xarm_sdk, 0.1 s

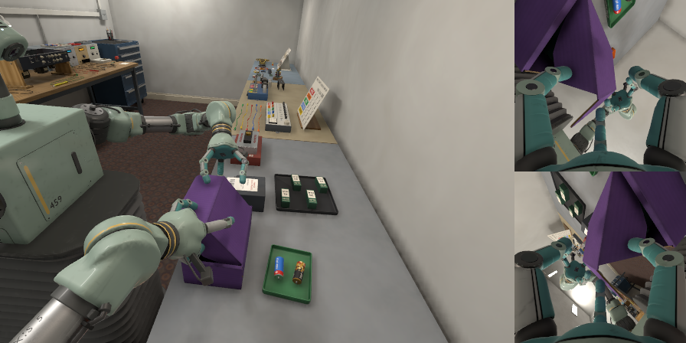R 462 -69 181, 27 80 -54, -92 5 -38, 92, tips 0 -54 147, 46 27 147, -47 27 147. L 472 96 184, 17 -82 -55, 94 -3 33, 92, tips 0 54 147, 47 -27 147, -46 -26 147. Base. Camera 564 -460 576, 0 85 -53, 100 5 7
right.set_servo_cartesian([461.7, -68.7, 180.6, -144.8, 48.4, -65.1])
right.set_gripper_position(548)
right.move_thumb(0.0, -54.3, 146.9)
right.move_index(46.2, 26.7, 146.6)
right.move_middle(-46.6, 27.0, 147.0)
left.set_servo_cartesian([472.1, 96.4, 184.2, 149.2, 50.0, 63.7])
left.set_gripper_position(550)
left.move_thumb(0.0, 54.4, 146.6)
left.move_index(46.7, -27.5, 146.6)
left.move_middle(-46.4, -26.5, 146.7)
base.move(0.0, 0.0, 0.0)

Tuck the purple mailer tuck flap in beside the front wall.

right.set_servo_cartesian([453.3, -68.2, 172.2, -138.0, 46.0, -60.1])
right.set_gripper_position(547)
right.move_thumb(0.0, -54.6, 146.7)
right.move_index(46.3, 27.6, 146.6)
right.move_middle(-45.1, 28.7, 147.4)
left.set_servo_cartesian([463.8, 97.0, 177.1, 142.7, 47.9, 58.7])
left.set_gripper_position(540)
left.move_index(43.6, -25.5, 146.6)
left.move_middle(-46.6, -26.7, 146.7)
base.move(0.1, 0.2, 0.0)
